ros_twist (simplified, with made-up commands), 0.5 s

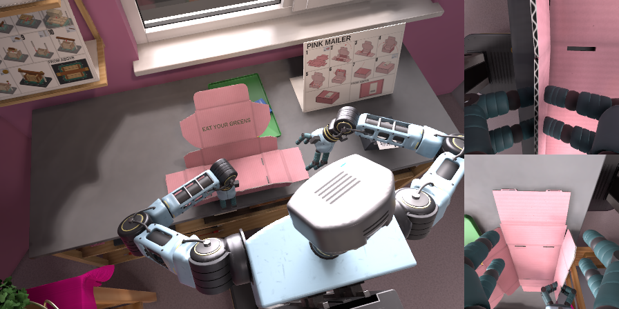R 399 -170 907, 0 37 -93, -100 0 0, 90, tips 19 -53 131, 19 53 131, -19 53 131, -19 -53 131. L 341 151 813, -7 0 -100, 100 -1 -7, 0, tips 19 8 107, 19 -6 106, -19 -6 107, -19 7 107. Base. Camera -7 205 1956, 41 -9 -91, -24 -97 -1

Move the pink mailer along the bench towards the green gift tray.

right_twist: {linear: {x: 0.000, y: -0.001, z: 0.000}, angular: {x: 0.00, y: 0.00, z: 0.00}}
right_gripper: {position: 0.091}
right_thumb: {thumb_x: 0.000, thumb_y: 0.000, thumb_z: 0.000}
right_index: {index_x: 0.000, index_y: 0.000, index_z: 0.000}
right_middle: {middle_x: 0.000, middle_y: 0.000, middle_z: 0.000}
right_ring: {ring_x: 0.000, ring_y: 0.000, ring_z: 0.000}
left_twist: {linear: {x: -0.001, y: -0.081, z: -0.006}, angular: {x: 0.00, y: 0.00, z: 0.00}}
left_gripper: {position: 0.000}
left_thumb: {thumb_x: 0.000, thumb_y: 0.000, thumb_z: 0.000}
left_index: {index_x: 0.000, index_y: 0.000, index_z: 0.000}
left_middle: {middle_x: 0.000, middle_y: 0.000, middle_z: 0.000}
left_ring: {ring_x: 0.000, ring_y: 0.000, ring_z: 0.000}
cmd_vel: {linear: {x: 0.000, y: 0.000}, angular: {z: 0.000}}
